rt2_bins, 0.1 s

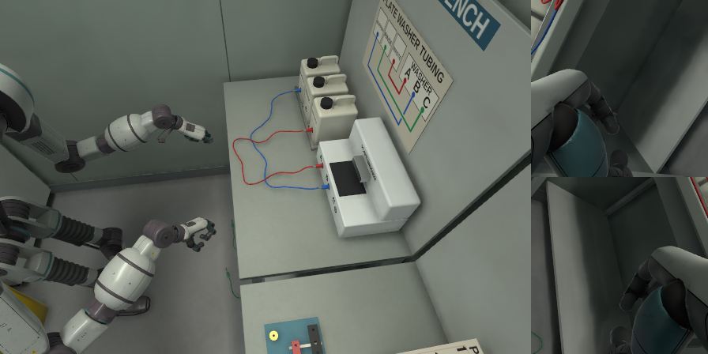R 565 -99 716, 26 -28 -92, 73 69 0, 11, tips 24 36 133, 26 81 135, 9 54 92. L 584 435 731, 14 34 -93, -94 34 -2, 12, tips 24 -36 133, 26 -81 135, 8 -55 93. Base. Camera 721 -618 1894, 10 55 -83, 98 -18 -1

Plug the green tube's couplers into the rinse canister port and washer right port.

0 131 129 103 129 129 124 231 128 128 128 128 128 128 128 128 128 132 121 105 126 128 137 230 128 128 128 128 128 128 128 128 128 128 128 128
